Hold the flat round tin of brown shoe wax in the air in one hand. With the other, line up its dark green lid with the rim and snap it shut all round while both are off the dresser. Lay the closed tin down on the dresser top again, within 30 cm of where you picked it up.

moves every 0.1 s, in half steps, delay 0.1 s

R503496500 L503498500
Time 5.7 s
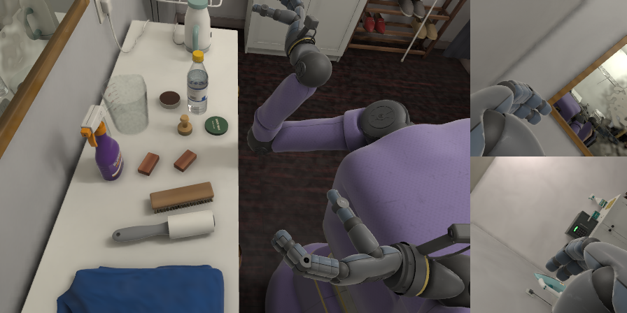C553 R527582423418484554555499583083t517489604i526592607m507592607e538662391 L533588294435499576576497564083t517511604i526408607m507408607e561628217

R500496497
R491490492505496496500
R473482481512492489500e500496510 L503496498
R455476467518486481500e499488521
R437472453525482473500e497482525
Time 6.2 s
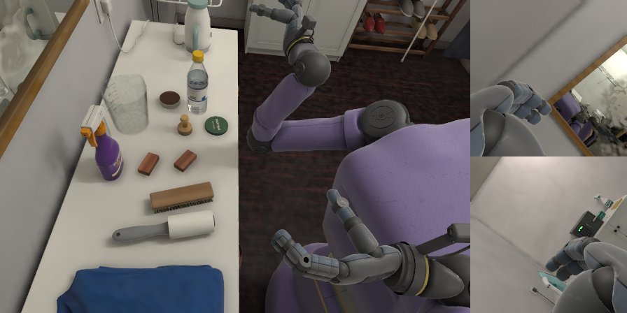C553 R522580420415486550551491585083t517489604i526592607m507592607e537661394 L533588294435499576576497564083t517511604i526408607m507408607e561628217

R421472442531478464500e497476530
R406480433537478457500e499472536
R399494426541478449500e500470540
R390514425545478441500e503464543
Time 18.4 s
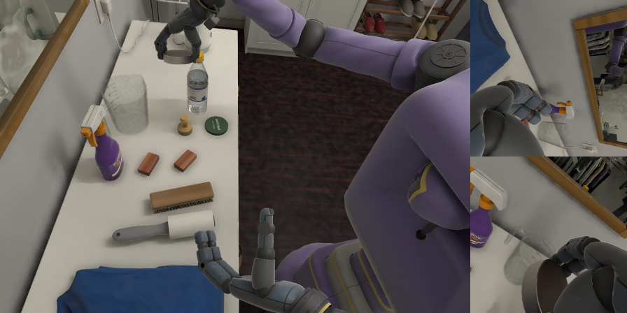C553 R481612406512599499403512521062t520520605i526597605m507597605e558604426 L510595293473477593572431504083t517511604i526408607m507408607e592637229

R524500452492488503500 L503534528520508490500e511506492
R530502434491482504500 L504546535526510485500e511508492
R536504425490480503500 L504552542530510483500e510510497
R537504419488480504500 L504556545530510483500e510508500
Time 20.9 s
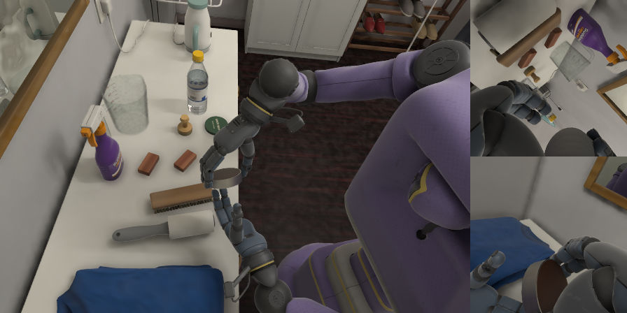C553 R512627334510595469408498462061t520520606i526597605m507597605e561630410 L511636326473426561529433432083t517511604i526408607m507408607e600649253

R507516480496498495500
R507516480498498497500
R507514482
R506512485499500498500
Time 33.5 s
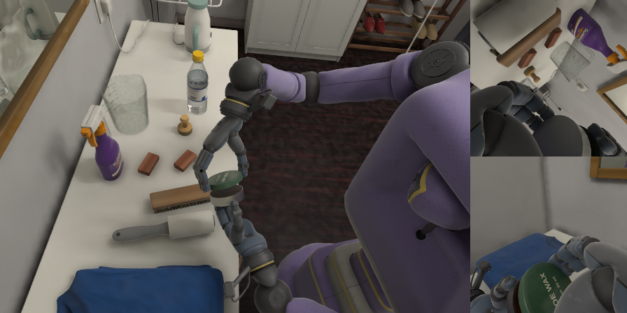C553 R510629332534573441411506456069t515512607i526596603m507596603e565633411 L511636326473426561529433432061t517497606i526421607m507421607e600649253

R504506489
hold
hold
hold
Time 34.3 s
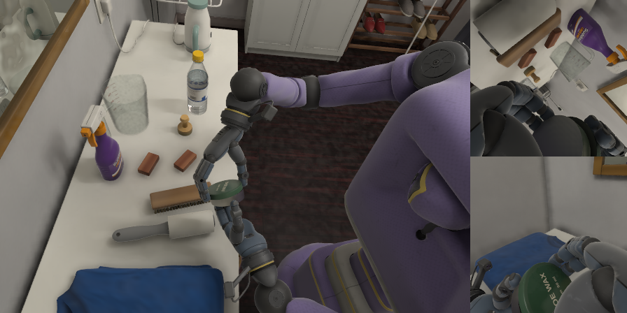C553 R511631330534573441411506456069t515512607i526596603m507596603e565635411 L511636326473426561529433432061t517497606i526421607m507421607e600649253

R511498502
R510498500
R508498501498502501500
R507500502
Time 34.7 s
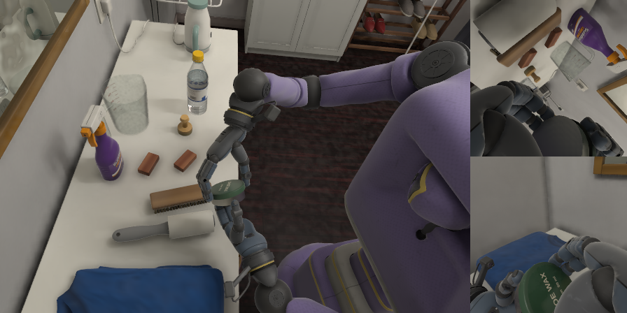C553 R513631330533573440410505456068t515513607i526597603m507597603e567635412 L511636327473426561529433432061t516497606i526421607m507421607e600649253

R506498498500502503500e506508495
R506496495500504503500
R506498495498504504500
R504500499498504504500 Lt503461493
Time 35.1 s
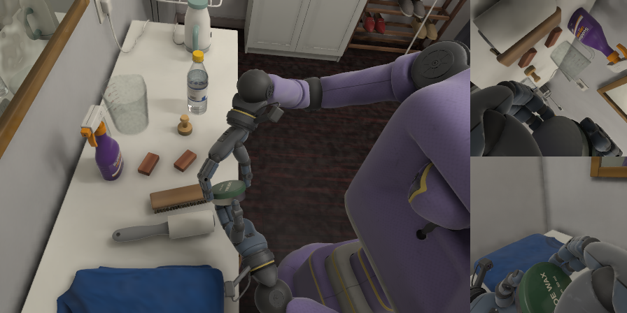C553 R513631330530573439409503458068t515513607i526597603m507597603e568636412 L511636327473426561529433432061t516497606i526421607m507421607e600649253

R504500499500502503500
R503498498
R502500493
R501502492
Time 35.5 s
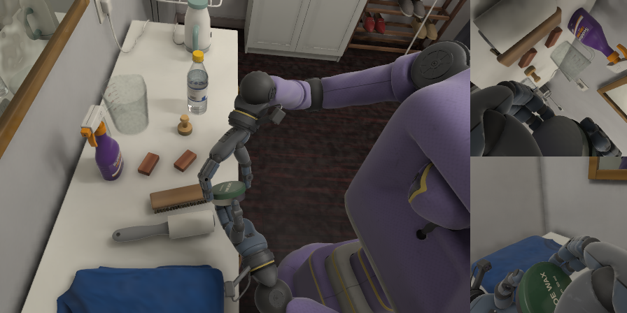C553 R513632330529573438409502459068t515513607i526597603m507597603e569637411 L511636326473426561529433432061t516497606i526421607m507421607e600649253

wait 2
R503498498
hold
Rt503517497i500490502m500490502
R499498496t501506500i500497501m500497501
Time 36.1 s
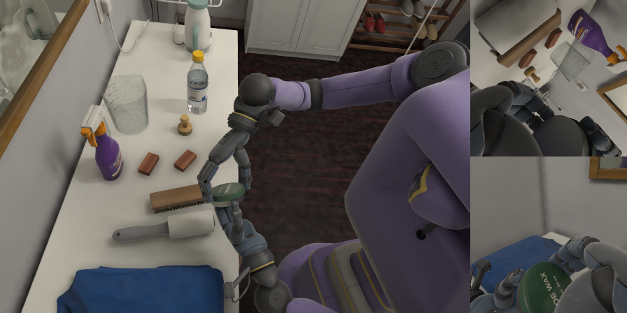C553 R513632329529573438409502459069t516513607i526597603m507597603e569637411 L511636326473426561529433432061t517497606i526421607m507421607e600649253

R496496495t500499500i500501500m500501500
R495496496t499497500i500503500m500503500
R495496496t499496500
R493494498t500479497i500498502m500498502
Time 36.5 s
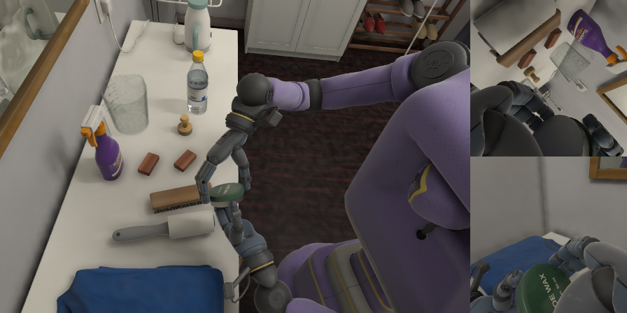C553 R511632329529573439409502459077t516507607i526599603m507599603e568637410 L511636326473426561529433432061t518497606i526421606m507421606e600649253

R494494499t501473494i500495503m500495503
R497492502499504506500t501476493i500494503m500494503
R499490506500508510500t501493498
R500490507498510511500t500503501i500497501m500497501
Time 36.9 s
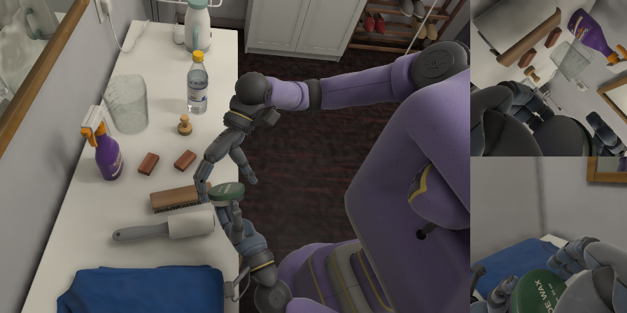C553 R510631329525574438408498462083t517482601i526594606m507594606e568637411 L511636326473426561529433432061t518497606i526421606m507421606e600649253

R501490504497508510500t500507503
R501494502
hold
hold
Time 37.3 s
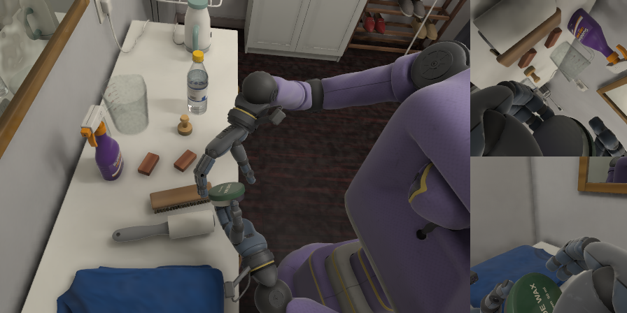C553 R509630330519574436406494465083t517488604i526592606m507592606e569637412 L511636326473426561529433432061t518497606i526421606m507421606e600649253

R507500500498508507500t500512502i500488500m500488500 L504496499504494495500e504502492
R514502499495516516500 L507496500504488489500
R523506500491520522500t500514501i500488500m500488500 L508496501505486486500e511508484
R527506499490522523500t500511500i500488500m500488500 L510496503506486488500
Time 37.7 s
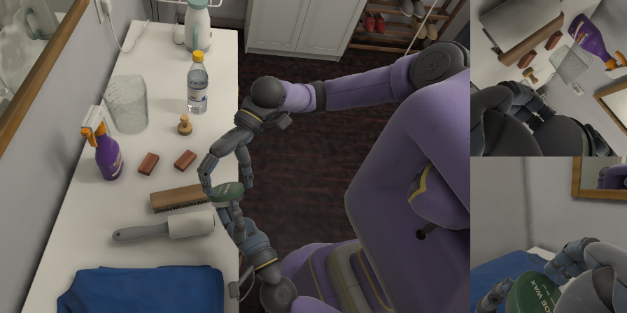C553 R511631330506573432405484475066t517500606i526581607m507581607e576642413 L512636327464426557529433432061t518497606i526421606m507421606e602650251

R527508499489524526500t500510500i500488500m500488500 L507496502506488488500
R527506499488526527500t500503500i500496500m500496500 L507496502506488488500
R524504502489526526500t500510499i500494499m500497499 L508496501506488488500
R518502501489524526500t500505500i500497500m500499500 L508496501506488488500
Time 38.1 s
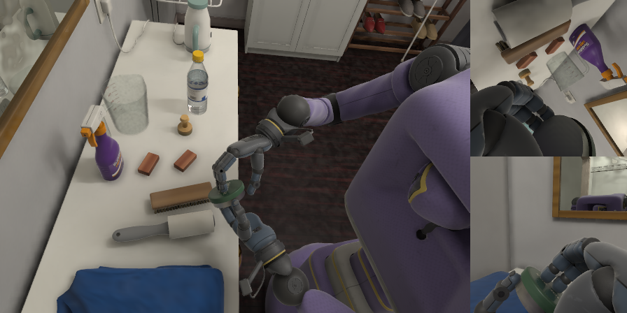C553 R516632331479566427407464495048t517509606i526573607m507573607e591651410 L512636327452428550529433432061t518497606i526421606m507421606e605652249

R510502500489524526500t500506500i500495500m500498500 L506494501506488488500
R503502498490522523500t500506500i500494500m500497500 L506494501506488488500
R499500496491522522500t500506499 L507494502504490489500
R499500496493520520500t501519496i500486497m500492499 L506496501504492492500
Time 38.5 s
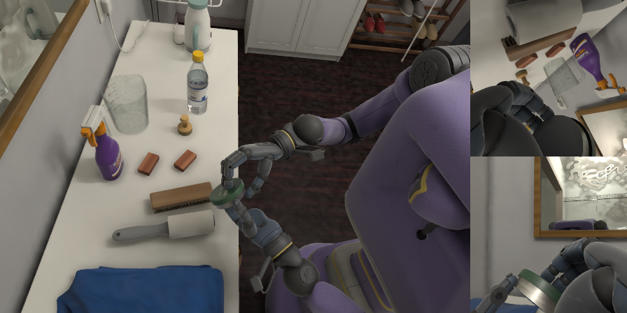C553 R516633331456554428415449513035t517517606i526568606m507568606e605659399 L513636327442431543529433432061t518497606i526421606m507421606e604651246

Rt500496500i500499500m500499500 L503496500
Ri500502501 L503496500502498499500
R502498499500500500500t499487502i500504501m500504501
Rt500494500
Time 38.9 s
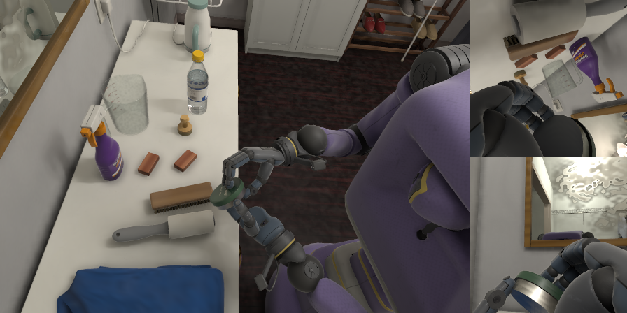C553 R515633330450551430418445518036t517515606i526567607m507567607e609661395 L513636327439432540529433432061t518497606i526421606m507421606e604651246

R502498499t500505500i500495500m500495500 L503496500
R500498497498504504500 L503496500500498497500
R498500497496508508500 L504496502502496496500
R500500497498506507500t500505500i500501500m500501500
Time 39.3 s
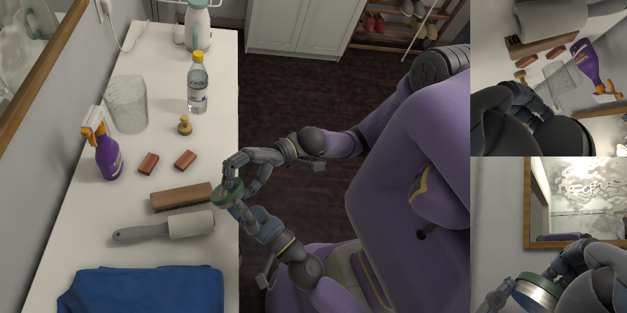C553 R515633330447548430421443521029t517519606i526563607m507563607e611662392 L513636328437433539529433432061t518497606i526421606m507421606e603651245

Rt500504500 Lt500461493
hold
Rt500504500 L502496499
Rt500504500
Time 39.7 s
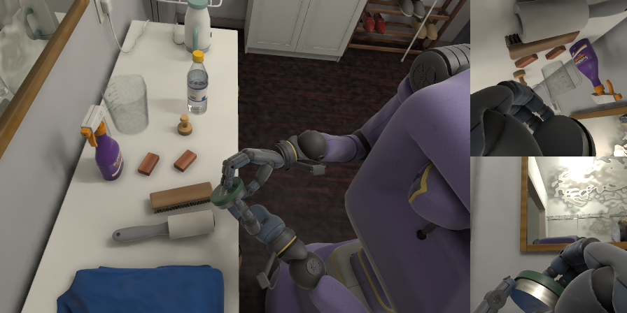C553 R515633330446547431422442522027t517523606i526565607m507565607e612662391 L513636328437433539529433431061t517497606i526421606m507421606e603651245

hold
Rt500503500
Rt500504500
R503498498
Rt500504500 L502496499
R503500498t500503499i500496499m500497499 L500494500
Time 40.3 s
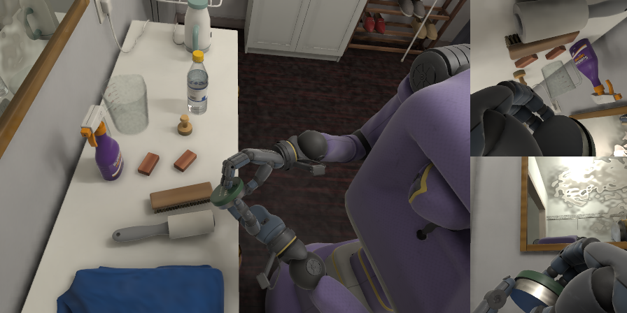C553 R515633330446547431422442522023t517528606i526566607m507566607e612662391 L513636328437433539529433431061t517498606i526421606m507421606e603651245

R504500499t501513495i500487497m500493499e499498506 L500492503
R506502498t503525488i500478492m500487496e497498510 L500492503
R508502497t504531483i500473489m500484495e497498510 L498490501
R508504494e499498506 L496490501
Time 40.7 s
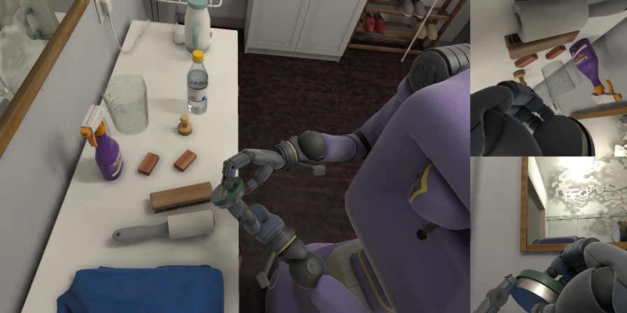C553 R515633330445547431422442522016t517532604i526564606m507564606e612662392 L513635328437433539529433431061t517498606i526421606m507421606e602650245

Ri500474489m500485495e502498503 L496488501
R508504494
hold
hold
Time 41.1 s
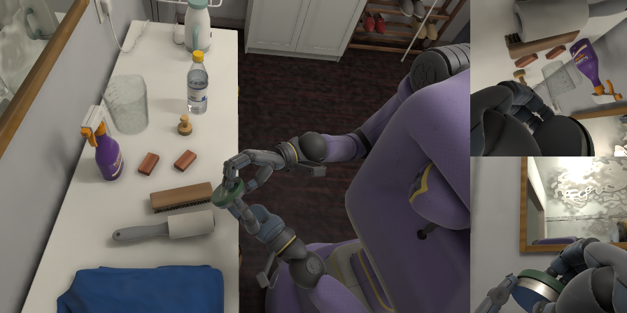C553 R515633330444547431422441523015t517533604i526564606m507564606e612662392 L513635328437433539529433431061t517498606i526422606m507421606e602650245

R505500496t502515494i500486496m500492498 L498492501
R502498499t500499500i500499500m500499500 L502494499
R503494500502494493500t500498500i500502500m500502500 L502496499498502504500
R501494502506488488500t500497500i500504500m500504500 L500498497496506505500
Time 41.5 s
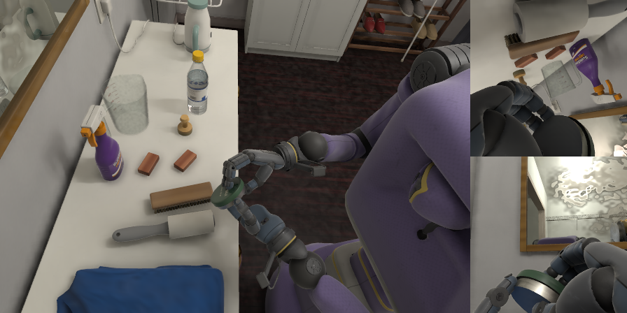C553 R515633330447548431421443521019t517530605i526565607m507565607e610661394 L513635328438432539529433432061t517498606i526421606m507421606e603651246

R500492503507482482500t500484501i500511500m500511500 L500500497496508508500
R501490504509478478500t500467500i500524499m500524499 L499500496496510511500
R499488506512476476500t500456496i500526499m500525499 L499500496494512512500
R494490502512476476500t500471498i500517500m500517500 L499500496494512512500
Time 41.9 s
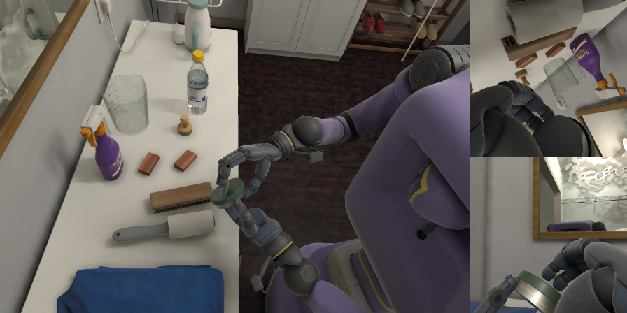C553 R515632331466560427411455505068t517502606i526586606m507586606e597654407 L513636327446430546529433432061t517498606i526421606m507421606e605652249

R489490498511476474500t500487498m500506500 L498498497495512514500
R486488498511474474500i500501500 L498496497495512514500
R483488498511474474500 L498498494494512512500
R482490496511476474500 L498496494494512512500e479488496
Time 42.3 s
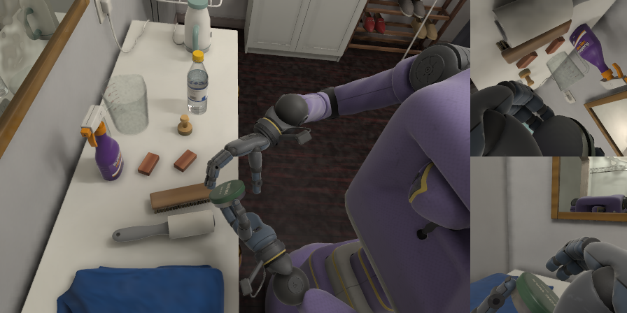C553 R512631331492570429405473485083t517488604i526592606m507592606e581643416 L512636327457427553529433432061t517498606i526421606m507421606e604651251

R486492495511476474500 L498496497494512512500
R491494494511476474500 L498496497495512514500e476486495
R497498492510478477500 L498496497496512511500
R502504489507482482500 L499496496496508508500
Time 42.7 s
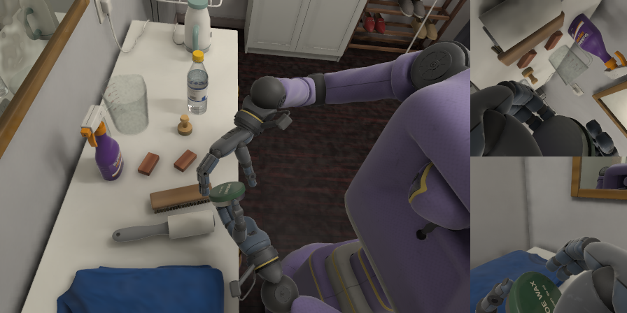C553 R510631330517574435406493467083t517489604i526592606m507592606e570635416 L511636327469426560529433432061t517498606i526421606m507421606e599649250

R505510486504488489500 L500494497498506507500e486488495
R506512485504494495500
R504506489
hold
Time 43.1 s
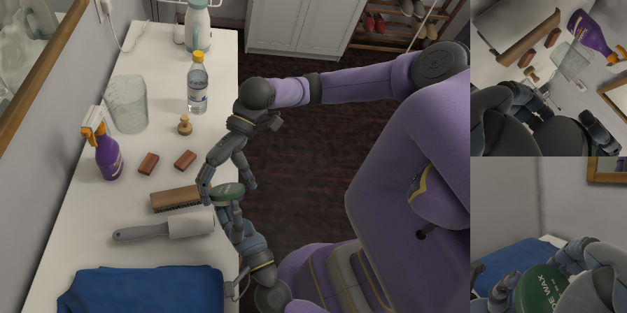C553 R511634327525575439408499461083t517489604i526592606m507592606e567634413 L511636326473426561529433432061t517498606i526421606m507421606e598647249

R503498498500500500500
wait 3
R501494504
R500492507
R502492506
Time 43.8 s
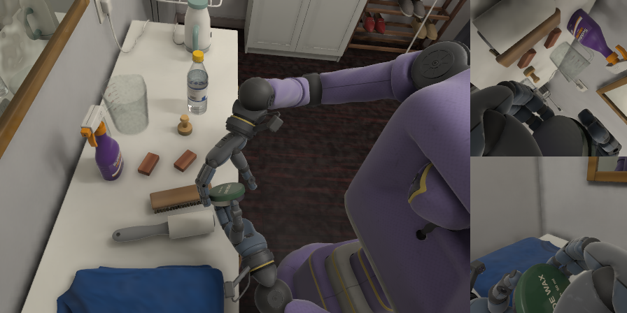C553 R510633328525575439408499461083t517489604i526592606m507592606e567634414 L511636326473426561529433432061t517498606i526421606m507421606e598647249

hold
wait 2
Rt502517502i500490500m500490500
Rt502524503
Rt502523502i500490500m500490500 Lt502460493m500515499
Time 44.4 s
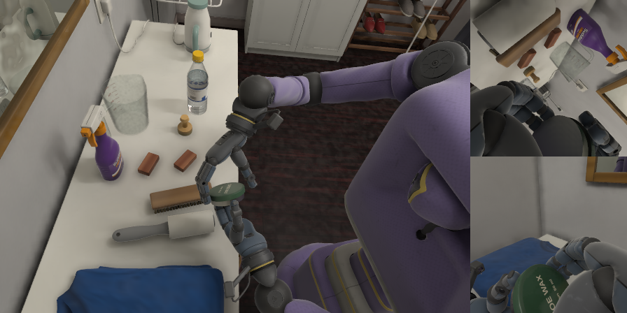C553 R510633329525575439408499461077t518496606i526588606m507588606e567634414 L511636327473426561529433432061t516498606i526421606m507421606e598647249

Rt501522499i500488500m500488500
Rt501529496i500485500m500485500
Rt500530496i500484500m500484500
Rt499529496
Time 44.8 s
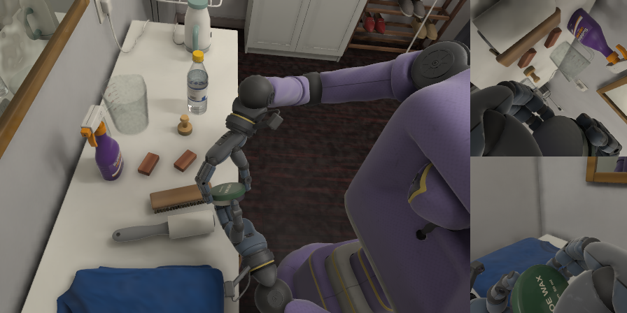C553 R511633329525575439408499461068t519504606i526587606m507587606e567634414 L511636327473426561529433432061t517498606i526421606m507421606e598647249

Rt497529496
Rt497529496
Rt497529496
hold
hold
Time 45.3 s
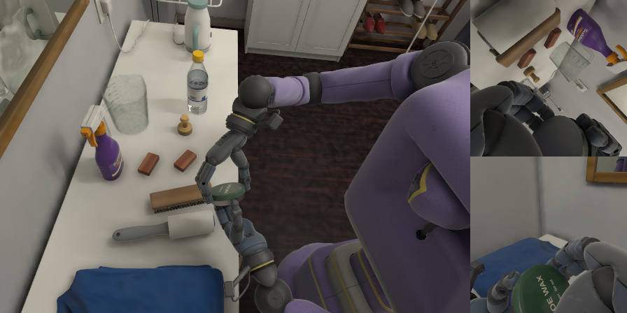C553 R511633328525575439408499461068t517504606i526587606m507587606e567634414 L511636327473426561529433432061t517498606i526421606m507421606e598647249

R501496502
R500494503
hold
R501494502
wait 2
R501494502 Lt501479499i500515499m500508500
R501494504 Lt499500500i500501500m500501500
Lt500502500i500498500m500498500
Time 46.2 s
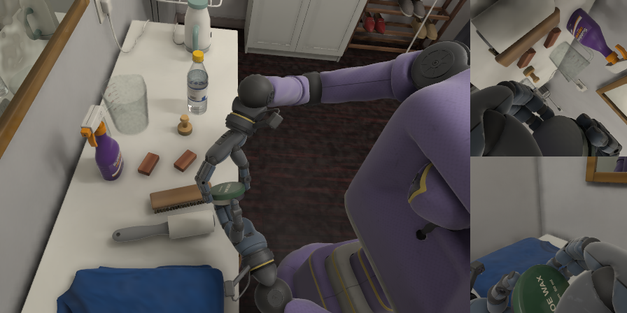C553 R510633329525575439408499461068t517504606i526587606m507587606e567634414 L511636327473426561530433432062t517498606i526421607m507421607e598647249

R499490506 L504500495t500504500i500496500m500496500
R496478515 Lt501510499i500490500m500490500
R492468529 L503498498t501512498i500489500m500487500
R490470553505496504500t504528496 Li500492500m500491500
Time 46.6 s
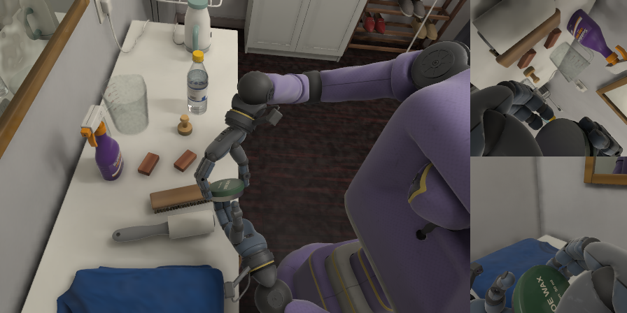C553 R509630331525575439408499461068t516504606i526587606m507587606e567631416 L511636326473426561529433432076t517505605i526413607m507413607e598647249

R490480576510492507500t506528496 Lt500504499m500497500
R495502589514490509500t506528497
R499522591516490511500t502528497
R502532592517488512500t498528496 Lt500499500
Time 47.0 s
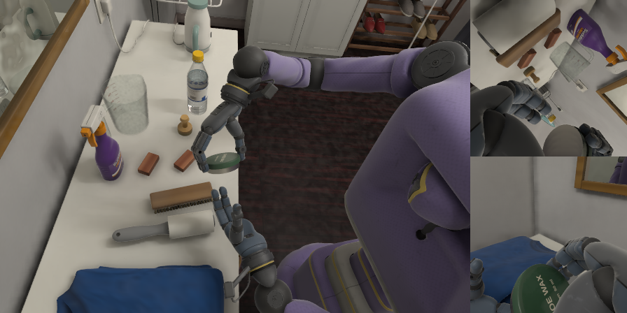C553 R507629348524581446410498456068t521504606i526587606m507587606e571626426 L511636326473426561529433432083t517512604i526408607m507408607e598647249

R502534592520488513500t495529496
R501534594520488513500
R503534593520488513500
R502534592520488513500t503528496
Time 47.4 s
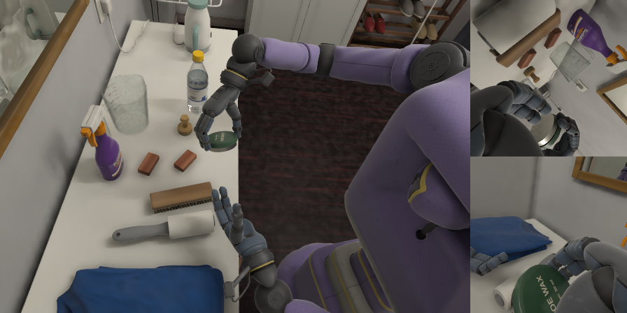C553 R507637369521589460415496448068t516504606i526587606m507587606e580621436 L511636326473426561529433432083t517511604i526408607m507408607e598647249

R502534592520488513500t505528496
R502534592518488514500
R503534593518486514500
R503534593520486513500t498528496
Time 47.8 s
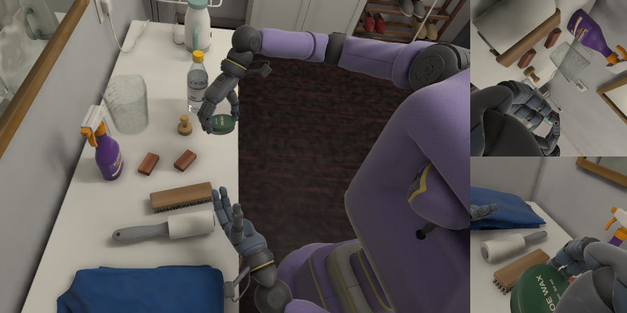C553 R507646390514595474420496440068t520504606i526587606m507587606e587617442 L511636326473426561529433432083t517511604i526408607m507408607e598647249

R502538592520488513500t496528496
R501550584520488513500
R502560572520488513500
R503570553518490511500
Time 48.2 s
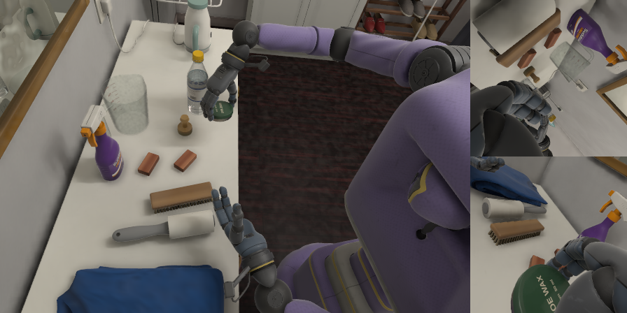C553 R506656410507599489427498432068t517504605i526587606m507587606e591617444 L511636326473426561529433432083t517511604i526408607m507408607e598647249

R502574536514492509500t503527496
R503568520510492507500
R503556510509494506500
R502540503508496504500t500527496
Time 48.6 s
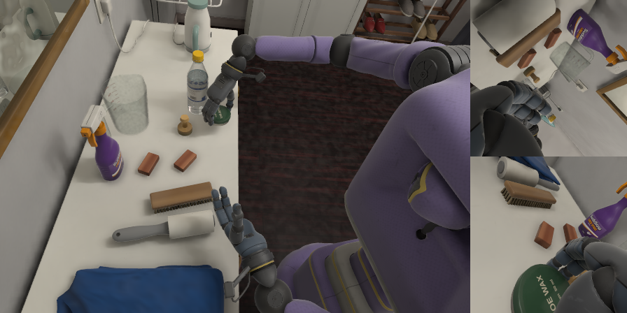C553 R506672417502600498431500427068t520504605i526587606m507587606e592622441 L511636326473426561529433432083t517511604i526408607m507408607e598647249

R501526502505498504500t497527496
R503514500t496527496
R503508500
R502504499
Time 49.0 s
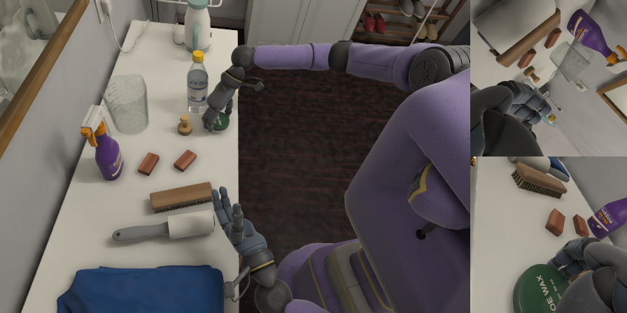C553 R506678418500600501432501426068t517504605i526587606m507587606e592624440 L511636326473426561529433432083t517511604i526408607m507408607e598647249

R502502496
hold
hold
R503496500
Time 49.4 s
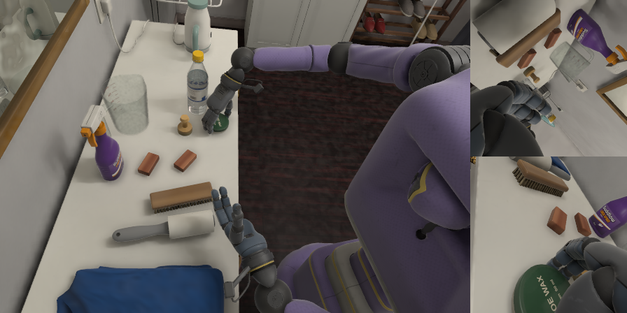C553 R506679418500600501432501426068t517504605i526587606m507588606e592625440 L511636326473426561529433432083t517511604i526408607m507408607e598647249

hold
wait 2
R503498498
hold
R503502498
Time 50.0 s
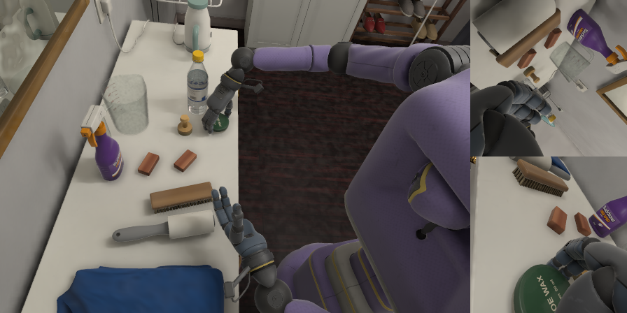C553 R506679418500600501432501426068t517504605i526587606m507588606e592625440 L511636326473426561529433432083t517511604i526408607m507408607e598647249

R502502499
R502502499
R504496499
hold
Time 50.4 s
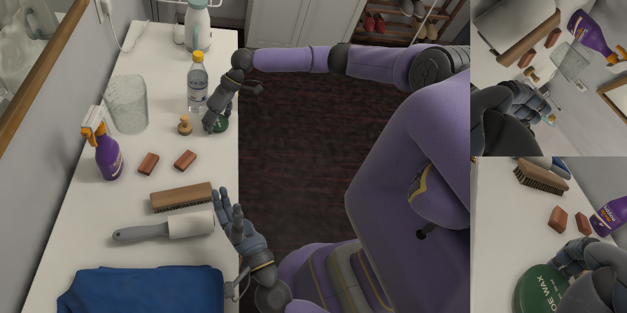C553 R506680418500600501432501426068t517504605i526587606m507588606e592625440 L511636326473426561529433432083t517511604i526408607m507408607e598647249

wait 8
R502496499t501513500i500492501m500492501
R502494499t499500500i500501500m500501500
R500494497t500498500i500502500m500502500
R500488497t500497499i500504500m500504500
R502472496t500488498i500505500m500505500
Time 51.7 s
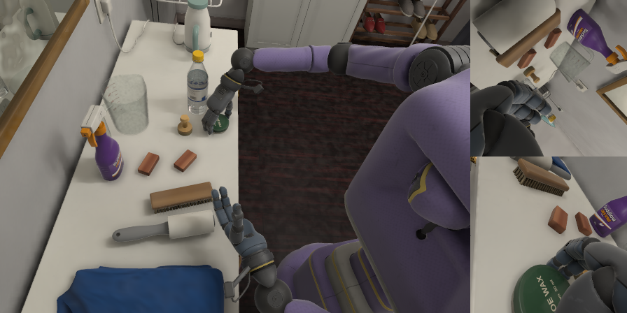C553 R506679418500600501432501426073t517502605i526590606m507590606e592625440 L511636326473426561529433432083t517511604i526408607m507408607e598647249

R503450498t500480496i500503501
R509428496t500486498i500501501m500501501
R514414492t500495500
R519414488t500502501
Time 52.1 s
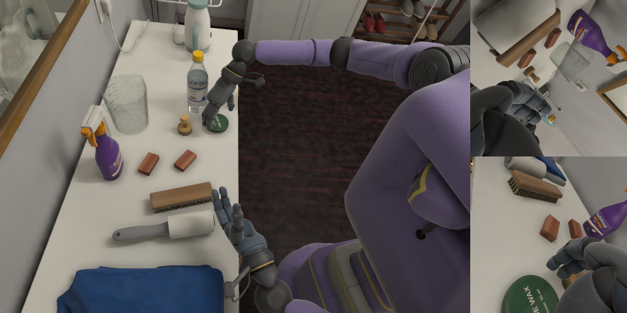C553 R507668417500600501432501427083t517485603i526593606m507593606e593618444 L511636326473426561529433432083t517511604i526408607m507408607e598647249

R522426483t500503501i500499500m500499500
R522442483t500502501
R520456487
R512474493
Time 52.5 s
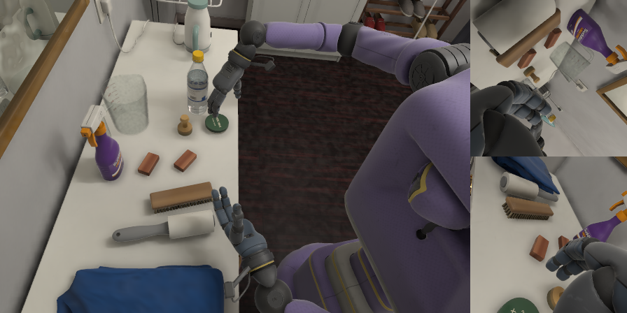C553 R510654414500600501432501427083t517488604i526592606m507592606e596612447 L511636326473426561529433432083t517511604i526408607m507408607e598647249

hold
hold
hold
hold
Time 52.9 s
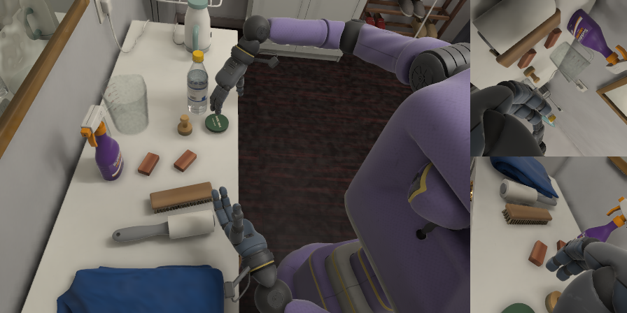C553 R511652414500600501432501427083t517488604i526592606m507592606e596612447 L511636326473426561529433432083t517511604i526408607m507408607e598647249

hold
hold
hold
hold
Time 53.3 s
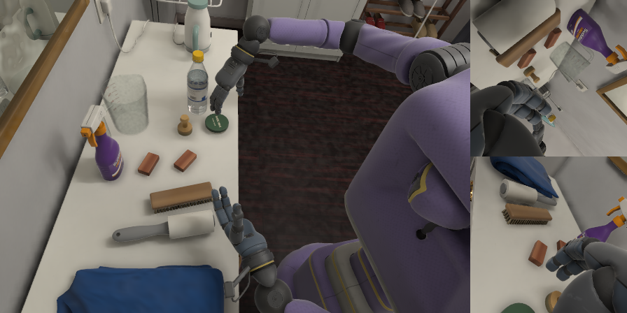C553 R511652414500600501432501427083t517488604i526592606m507592606e596612447 L511636326473426561529433432083t517511604i526408607m507408607e598647249

hold
hold
hold
hold
